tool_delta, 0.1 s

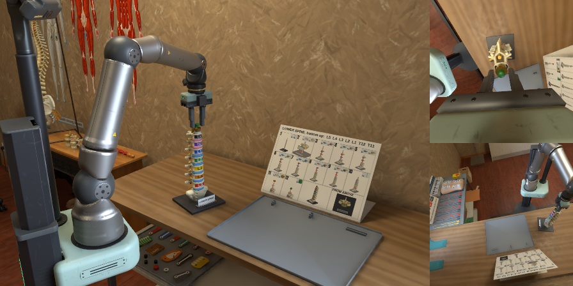R -69 421 1422, 0 100 0, 83 0 56, 32. Base. Camera 754, 0 33 94, 100 1 0

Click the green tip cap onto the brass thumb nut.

R500500494 B500500500
